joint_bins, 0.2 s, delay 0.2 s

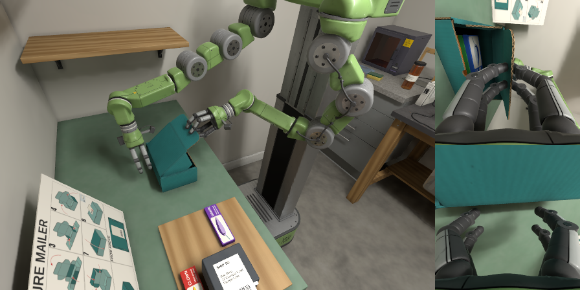R joints -8 64 -6 22 162 102 64, 657 -53 875, -11 22 -97, -1 97 23, 94, tips 18 -55 147, 18 55 147, -18 55 147, -18 -55 147. L joints -55 -44 51 97 -40 -74 -96, 459 -1 1012, 95 0 -31, 31 0 95, 0, tips 19 8 146, 18 -5 145, -18 -5 146, -18 8 146. Torso joints 752. Base. Camera 715 693 1550, -37 -68 -64, -89 44 4

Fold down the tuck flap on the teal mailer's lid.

128 127 129 128 128 128 128 190 128 128 128 128 128 128 128 128 128 128 128 128 128 137 104 119 74 144 169 1 128 128 128 128 128 128 128 128 128 128 128 128 128 128 128 128
